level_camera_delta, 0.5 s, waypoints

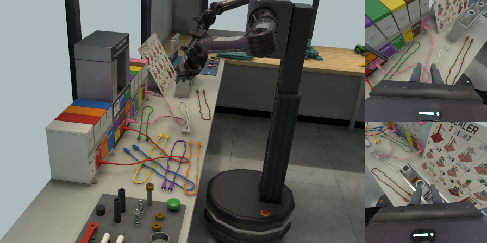R 74 606 2254, -50 74 -44, -67 0 75, 24. L 21 631 1750, -34 76 56, 86 0 51, 24. Base. Camera 1620, 2 44 90, 100 -5 0

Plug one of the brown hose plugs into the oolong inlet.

R500500500 L564546672496506498500 B500500500
